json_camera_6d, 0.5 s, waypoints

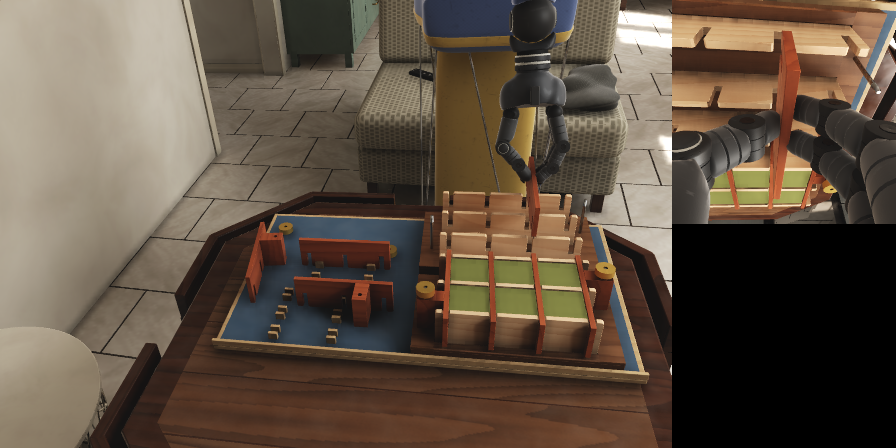R 358 -97 1103, 8 97 25, 98 -2 -22, 2, tips 0 -12 176, 15 12 177, -15 12 178. Camera 1493, -8 -82 -57
{"arm": {"position": [0.358, -0.097, 1.103], "rotation": [0.207, -0.257, 0.944, 0.975, -0.024, -0.220], "gripper": 0.002, "thumb": [0.000, -0.012, 0.176], "index": [0.015, 0.012, 0.177], "middle": [-0.015, 0.012, 0.178]}}

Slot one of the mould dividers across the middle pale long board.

{"arm": {"position": [0.354, -0.088, 1.107], "rotation": [0.202, -0.237, 0.950, 0.975, -0.039, -0.217], "gripper": 0.000, "thumb": [0.000, 0.010, 0.164], "index": [0.015, -0.004, 0.170], "middle": [-0.015, -0.005, 0.170]}}
